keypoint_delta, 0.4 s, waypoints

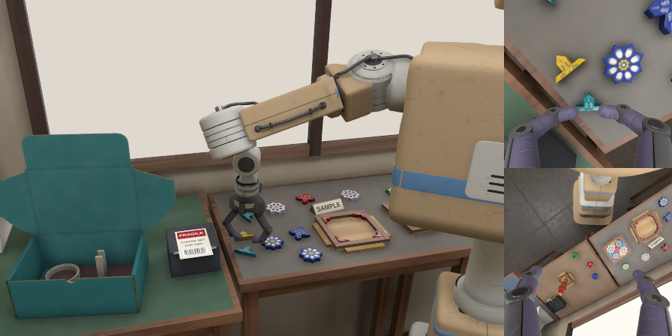R 661 221 1064, 0 100 0, -93 0 37, 126, tips 0 -74 146, 0 74 147. L -9 701 1037, 0 100 0, 94 0 -35, 25, tips 0 21 130, 0 -20 130. Base. Camera 732, 0 43 90, 100 -1 0

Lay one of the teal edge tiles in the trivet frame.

R500500500500501500500500500 L500529499496501501505501498t500500499i500500500 B500500500
